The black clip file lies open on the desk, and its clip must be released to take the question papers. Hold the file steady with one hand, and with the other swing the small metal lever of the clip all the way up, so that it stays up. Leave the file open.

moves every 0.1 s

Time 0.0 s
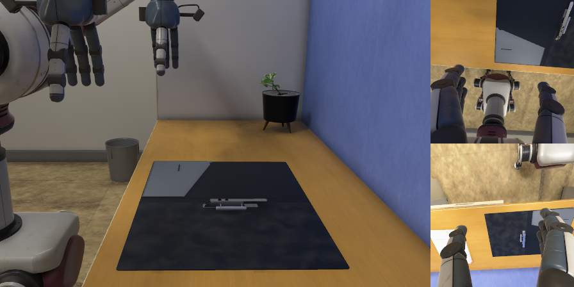C516 R444527407500600500497500600126t500425645i523574647m500574647r477574647e394506357 L468529497500600500503500400126t500576645i523426647m500426647r477426647e446473574

hold
Ri500503499r500503499
Ri500511495r500511495
Ri500520489r500520489
Ri500519489r500519489
Ri500516489r500516489
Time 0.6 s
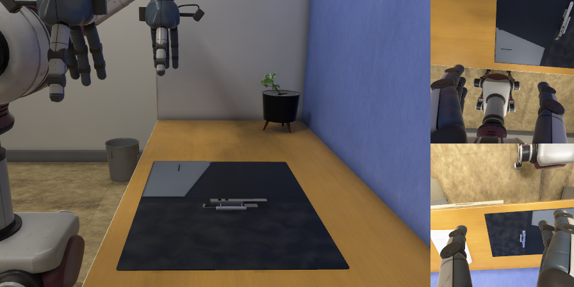C516 R444527407500600500497500600126t500425645i523591638m500574647r477591638e394506357 L468529497500600500503500400126t500576645i523426647m500426647r477426647e446473574

Ri500511491r500511491
Ri500507494r500507494
hold
Rt500501500m500499500 Lt500499500i500501500m500501500r500501500
R503500500t500509500m500491500 Lt500491500i500509500m500509500r500509500
R509501501t500512500m500488500 Lt500488500i500512500m500512500r500512500
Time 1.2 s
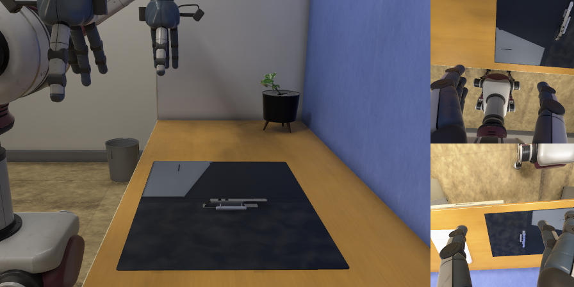C516 R444527407500600500497500600126t500427645i523602629m500570647r477602629e394506357 L468529497500600500503500400126t500573645i523429647m500429647r477429647e446473574

R517501503t500511500m500489500 Lt500489500i500511500m500511500r500511500
R524502504t500509499m500490499e519493505 Lt500492500i500511500m500511500r500511500
R533503506t500507499m500489499e525492508 L501501497499499500500t500493500i500511500m500511500r500511500
R541504507t500506500m500489500e528489510 L502502492498499499500t500494500i500511500m500511500r500511500
R548505509t500507500m500488500 L503504484496498499500t500494500i500504500m500504500r500504500
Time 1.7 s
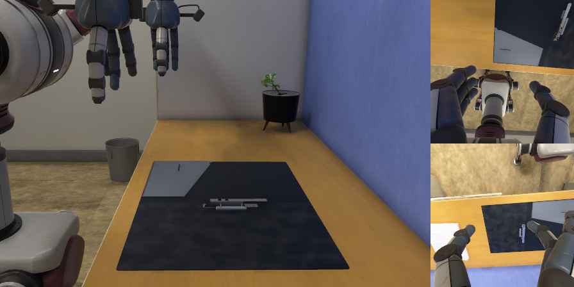C516 R457528409499600500497500600095t500441645i523602629m500553646r477602629e405501361 L468529496500600499504499400096t500560646i523446647m500446647r477446647e447473573

R552506511t500507500m500487500 L504506476494496498500t500493499i500504500m500504500r500504500
R555507512t500508500m500488500 L505510468491494498500t500492499
R555509514t500509500m500488500 L506512461489493497500t500496500i500505500m500505500r500505500
R554510515t500509500m500488500 L505514456488493496500t500499500i500501500m500501500r500501500
R553512516t500509500m500488500 L505517454487492496500t500497500i500502500m500502500r500502500
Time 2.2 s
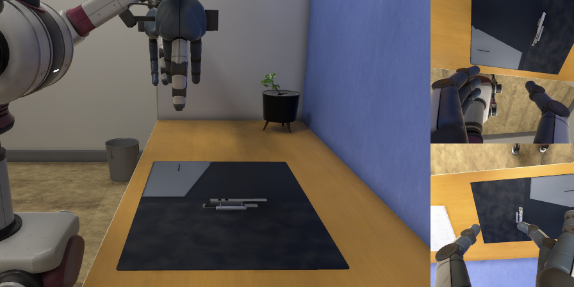C516 R487533416499600500497500600064t500452645i523602629m500534647r477602629e424493373 L471534477506598483514483403082t500552645i523453647m500453647r477453647e449476565

R551515517t500509500m500495500 L504519454487492496500t500486500i500507500m500507500r500507500
R550518520t500509500m500495500 L504520455487492496500t500496500i500501500m500501500r500501500
R546523521t500511500 L503522456487492496500t500501500i500497500m500497500r500497500
R542528523t500512500m500497500 L503524457486492496500
R536534524t500512500 L502528458486492496500
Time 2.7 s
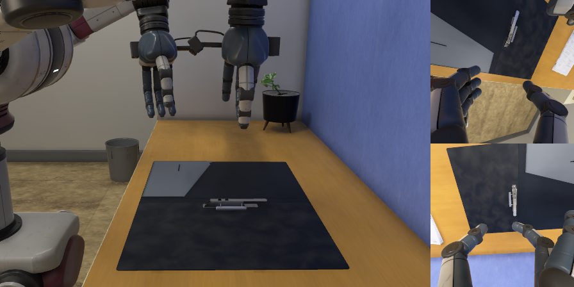C516 R513544427499600500497500600042t500465645i523602629m500525647r477602629e443494390 L473546453516592463526460412077t500548645i523453647m500453647r477453647e452482553

R529540524t500504499i500500501m500493498r500500501 L501530460487491496500
R519544520t500511497i500496503m500481494r500496503 L501533463487492496500
R511545516t500504499i500500501m500497499r500500501 L501535466487492496500
R506541511t500502500i500501499m500507502r500501499 L500536473488493496500
R502537507t500499501 L500535481489493496500
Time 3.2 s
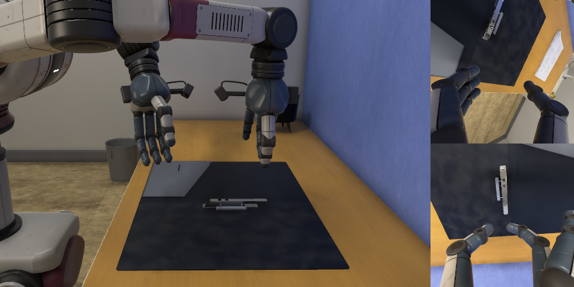C516 R522566437499600500497500600026t500475644i523601630m500518645r477601630e452503400 L474563434528580447535440428080t500549645i523452647m500452647r477452647e452489539

R500531504 L499531488492495497500
R500525503 L498526493495497498500
R500519501 L500520496497498499500e507523499
R500513500 L500515499e507521503
R500508500 L501508500e504513503
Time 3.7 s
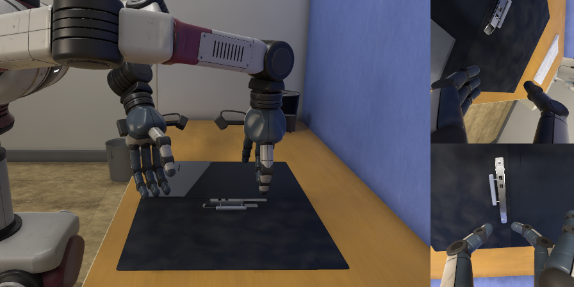C516 R522579438500600500497500600033t500474645i523602629m500524646r477602629e454509400 L474576430533574442537433435080t500549645i523452647m500452647r477452647e455499536

R500503500
hold
L500501500
hold
hold
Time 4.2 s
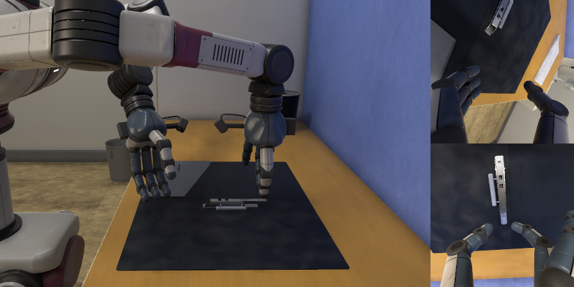C516 R522580438500600500497500600033t500474645i523602629m500524646r477602629e454509400 L474576430533574442537433436080t500549645i523452647m500452647r477452647e455500536

hold
R500499500
hold
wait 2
L500505501
L501512503500501500500
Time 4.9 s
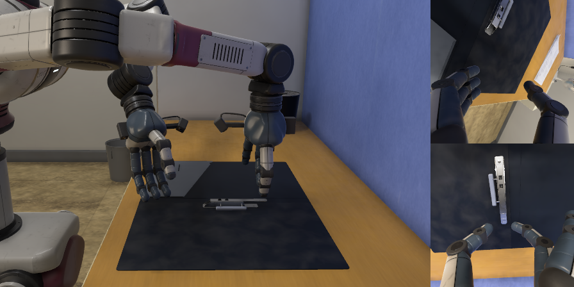C516 R522579438500600500497500600033t500474645i523602629m500524646r477602629e454509400 L474577430534574442537433435080t500549645i523452647m500452647r477452647e455501536

R500500500 L502515503
L502514502
L500510500
L500509500i500499500
Li500497500m500497500
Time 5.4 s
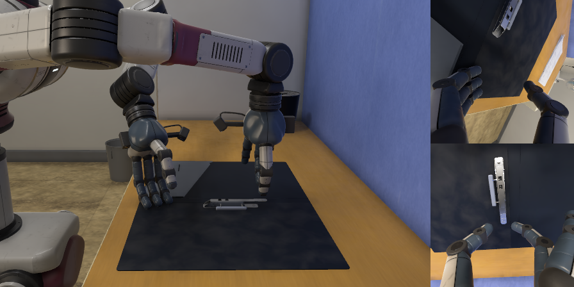C516 R522579438500600500497500600033t500474645i523602629m500524646r477602629e454509400 L474581431533574442536433435076t500549645i523455647m500455647r477455647e456504537

Li500495500m500495500r500495500
Li500494500m500494500r500493500
Li500493500m500493500r500492500
Rm500499500 Li500492500m500492500r500491500
R501506500t500505500m500495500 Li500491500m500491500r500490500
